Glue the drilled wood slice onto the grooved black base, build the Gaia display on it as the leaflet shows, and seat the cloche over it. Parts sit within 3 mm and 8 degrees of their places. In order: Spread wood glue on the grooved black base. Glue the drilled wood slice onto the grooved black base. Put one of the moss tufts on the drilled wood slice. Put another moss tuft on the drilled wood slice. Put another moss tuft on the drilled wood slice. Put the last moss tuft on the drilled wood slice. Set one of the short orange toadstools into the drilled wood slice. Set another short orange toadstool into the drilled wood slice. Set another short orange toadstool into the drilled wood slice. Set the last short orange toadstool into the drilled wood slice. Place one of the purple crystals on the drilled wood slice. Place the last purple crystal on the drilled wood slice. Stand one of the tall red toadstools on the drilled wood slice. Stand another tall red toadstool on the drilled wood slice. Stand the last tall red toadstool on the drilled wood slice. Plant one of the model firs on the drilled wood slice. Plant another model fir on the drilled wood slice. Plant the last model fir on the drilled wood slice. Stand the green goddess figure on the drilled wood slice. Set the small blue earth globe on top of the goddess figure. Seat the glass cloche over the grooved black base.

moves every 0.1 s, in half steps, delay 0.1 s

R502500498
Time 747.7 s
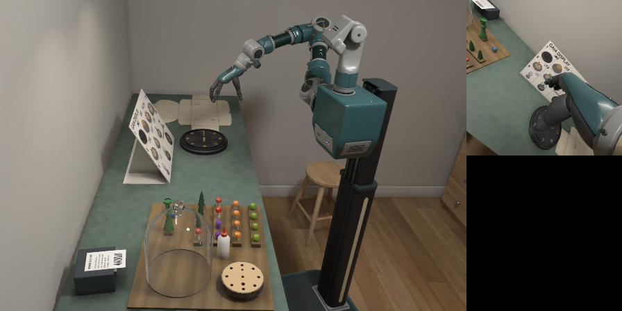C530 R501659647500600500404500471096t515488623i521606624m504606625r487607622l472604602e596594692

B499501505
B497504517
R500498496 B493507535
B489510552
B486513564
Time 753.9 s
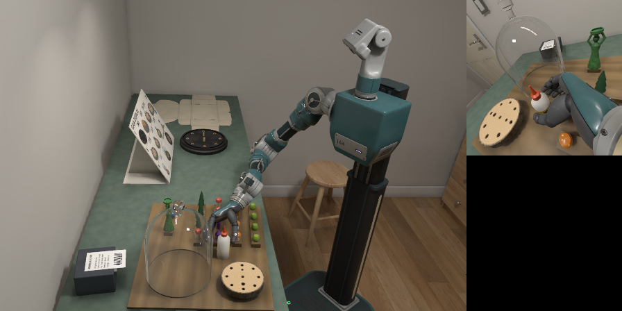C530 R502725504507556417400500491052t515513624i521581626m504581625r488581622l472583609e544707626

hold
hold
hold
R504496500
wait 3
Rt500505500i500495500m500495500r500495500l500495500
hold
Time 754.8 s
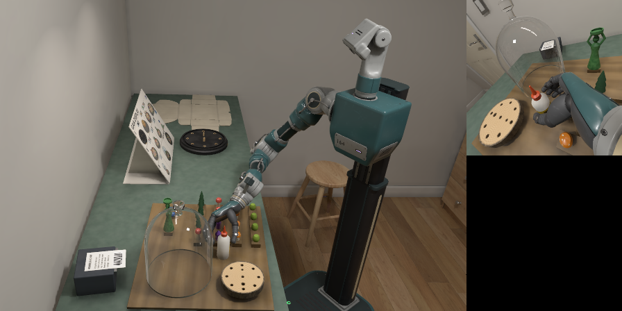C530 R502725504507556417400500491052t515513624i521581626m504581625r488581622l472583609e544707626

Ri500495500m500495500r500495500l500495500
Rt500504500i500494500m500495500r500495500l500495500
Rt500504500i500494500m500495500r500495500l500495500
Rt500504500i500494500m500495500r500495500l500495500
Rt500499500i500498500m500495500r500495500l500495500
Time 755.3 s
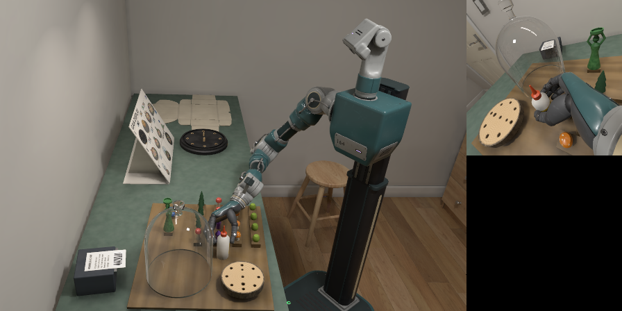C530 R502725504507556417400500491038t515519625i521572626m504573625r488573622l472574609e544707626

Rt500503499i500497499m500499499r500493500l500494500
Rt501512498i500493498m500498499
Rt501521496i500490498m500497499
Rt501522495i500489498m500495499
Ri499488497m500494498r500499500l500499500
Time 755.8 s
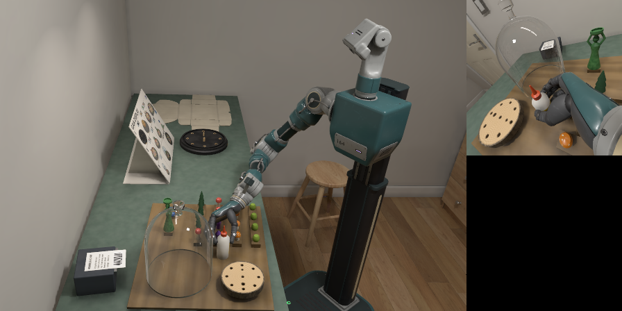C530 R502725504507556418400500491035t515521624i521570625m504571625r488565622l472567609e544707626

Ri499486497m500493498r500496499l500498500
hold
Rt502520495
R504496500
R504480500
R502456500
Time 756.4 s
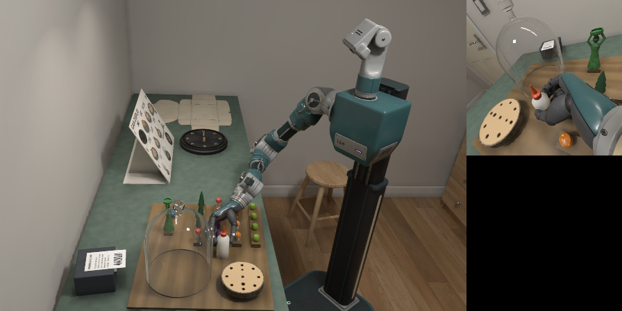C530 R502725504507556418400500491034t515521624i521570626m504571625r487564622l472565609e544707626

R500428504502500502500
R499408516506498502500e453458513
R491400546516492507500
R483406579527488514500
R478430609537484518500
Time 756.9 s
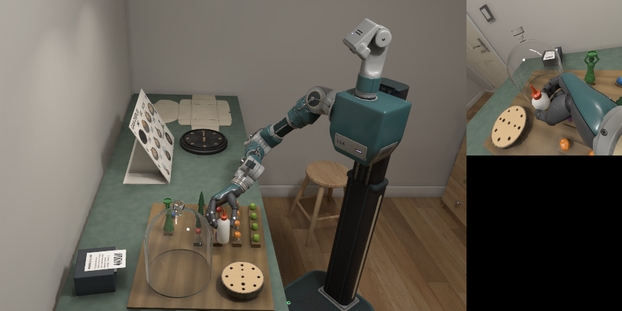C530 R501707508508560420401498489034t516521624i521570626m504570625r487564622l472565609e535699629

R477456623543482520500
R474476631547482523500
R472482633547482523500
R472488633547482523500
R475492631547482523500
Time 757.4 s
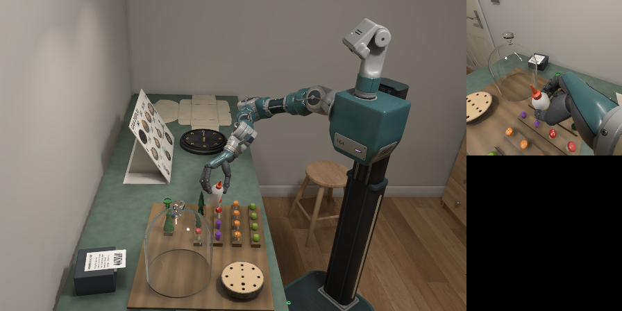C530 R494697539504585447405487473034t516521624i521570626m504570625r487564622l472565609e528668653

R474498631547482523500
R474500631547482523500
R475502631547482523500t500521495e548344531
R477504629547482523500e549366515
R474508631547482521500
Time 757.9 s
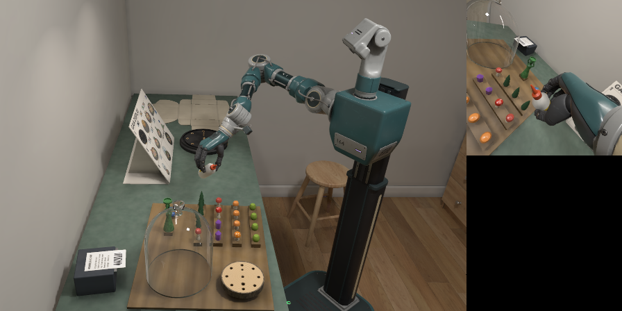C530 R486697573490598485414484452034t516521624i521570626m504570625r487564622l472565609e536628668

R476510631547482521500
R476512631547482523500
R476514631547482523500
R476516631547482523500
R476516631547482523500
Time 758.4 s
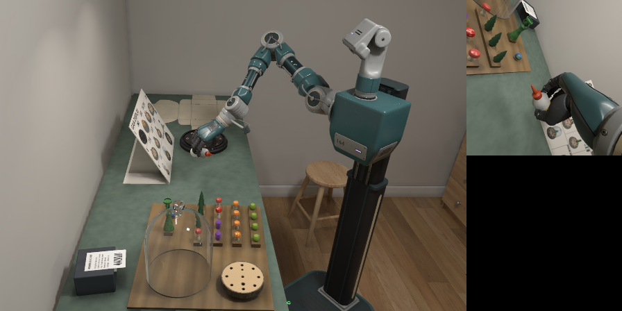C530 R479700608470593521425491434034t515521624i521570626m504570625r487564622l472565609e547606669

R476518631547484523500
R476518631547484523500
R476520631547482523500
R476520631547482523500
R476522631547482523500e513532521
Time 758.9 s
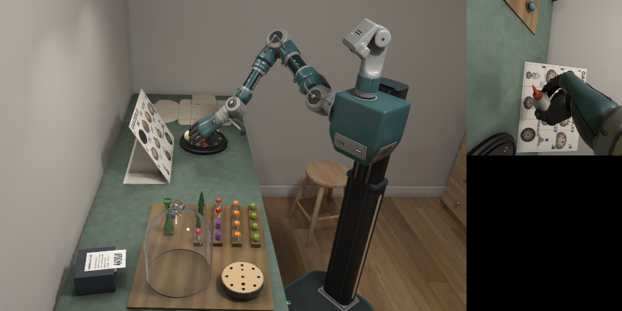C530 R471704642448571548437507423034t515521624i521570626m504570625r487563621l472565609e554606672

R476520631547482523500
R476520633547482523500
R476522631545482523500
R477528623543484520500
R480532605537486518500
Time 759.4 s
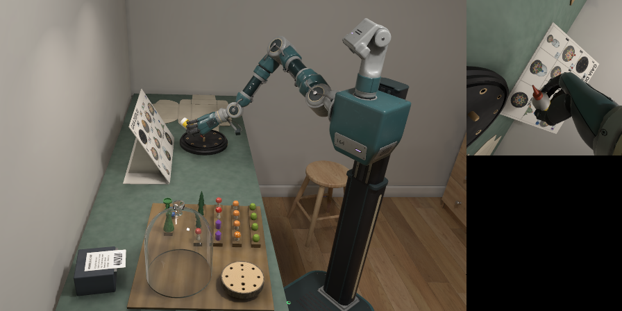C530 R463709677429536560446527420034t515521624i521570626m504570625r487563621l472565609e557615678

R486538571527490512500
R494538540516494507500
R497526514
R500508504502500502500
Rr501500500
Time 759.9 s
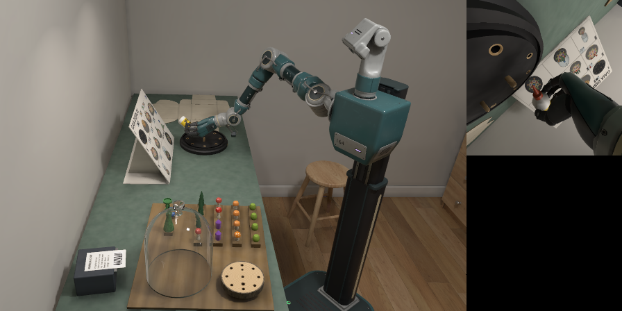C530 R459717694422517560449537422034t515521624i521570626m504570625r487563621l472565609e550625677

hold
hold
hold
R502498496
hold
R502498496
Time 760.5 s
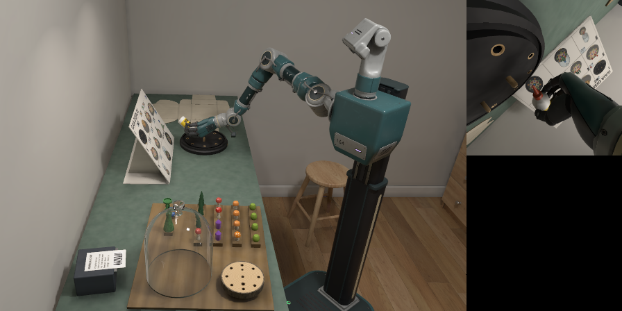C530 R459717694422517560449537423034t515521624i521570626m504570625r488563621l472565609e550626677

hold
hold
R502516502504510498500
R504530506506518494500
R504536506506520492500
R504528506504518494500
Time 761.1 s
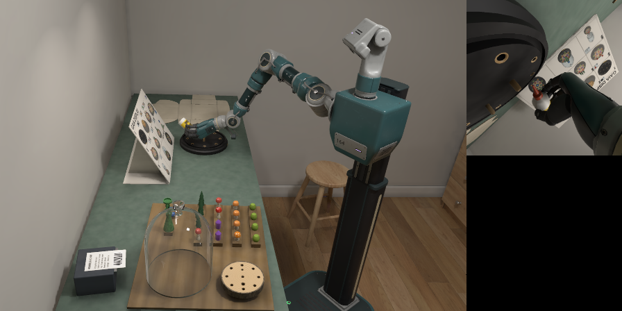C530 R460720695426517565445540426034t515521624i521570626m504570625r488563621l472565609e548627676

R504520502
R504512500502504498500
R504508498
R502504498
R502500504
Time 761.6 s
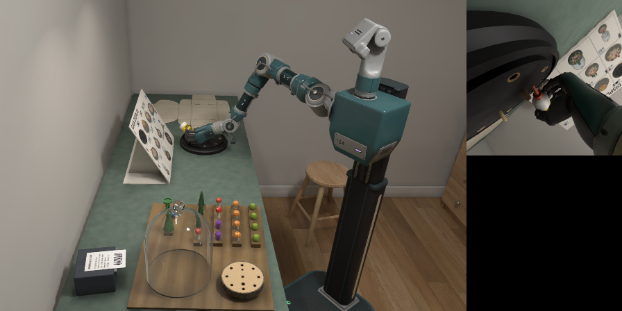C530 R460726696432518571441543432034t515521624i521570626m504570625r488563621l472565609e545631675

R500498508
R499498512
R501498512
R501498512
R501498510
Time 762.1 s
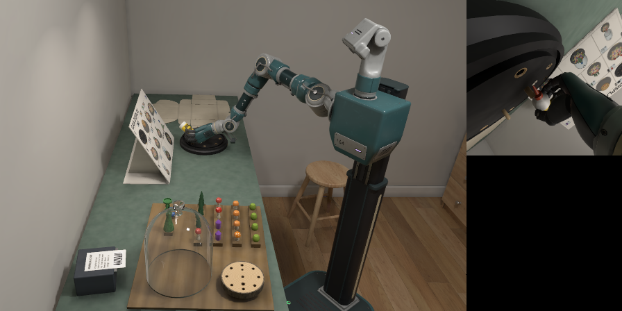C530 R460726699432518571441543432034t515521624i521570626m504570625r488563621l472565609e544631674

R501498510
R501500510
R501498512
R499498512t502520495i499486496r499499500
R499498512
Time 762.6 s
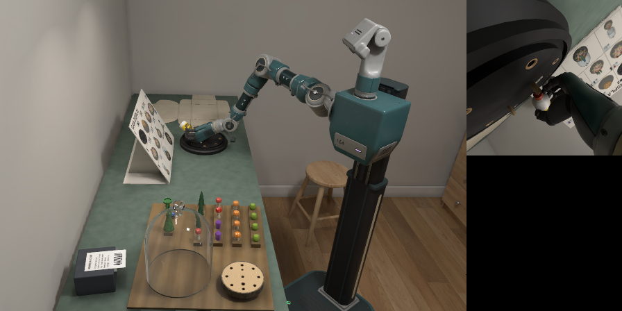C530 R460726702432518571441543432034t515521624i521570626m504570625r488563621l472565609e544631674

R499498510
R501498510
R501498510
R501498510
R501498512
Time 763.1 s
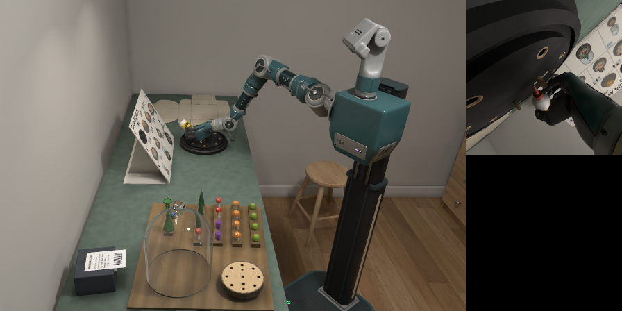C530 R459726705432518571441543432034t515521624i521570626m504570625r487563621l472565609e544632674

R501498512
R501498510
R499498510
R499496512
R499498512
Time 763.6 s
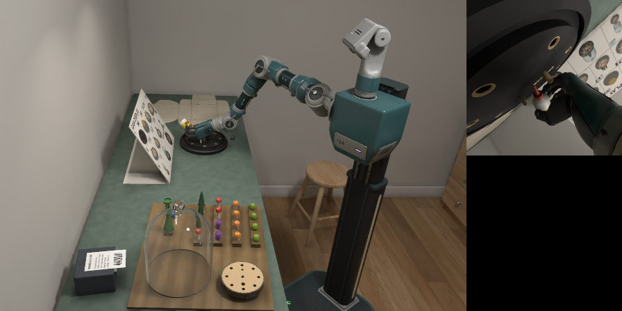C530 R459726708432518571441543432034t515521624i521570626m504570625r487563621l472565609e543633674

R501498510
R501498510
R501498510
R501498510
R501498510
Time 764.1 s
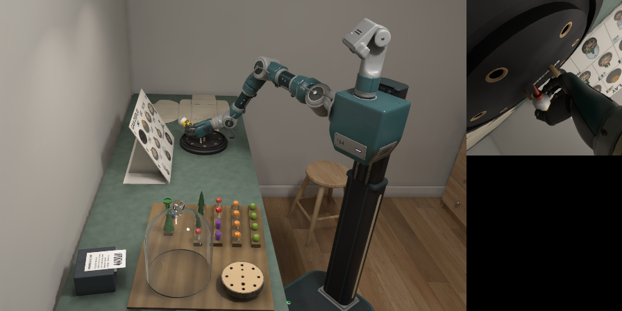C530 R459726712432518571441543432034t515521624i521570626m504570625r487563621l472565609e543633673

R501498512
R499498510
R499498510
R501498512
R501498512
